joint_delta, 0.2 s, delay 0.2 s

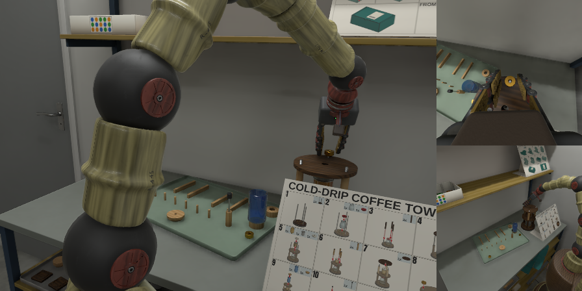R joints 39 13 15 91 38 37 -64, 643 -369 1119, 59 -1 -81, -2 -100 0, 40. Torso joints 184. Base. Camera -361 -225 1397, 94 17 -28, 19 -98 2

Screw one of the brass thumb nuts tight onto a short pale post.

R548597484369531741218500 B500500500
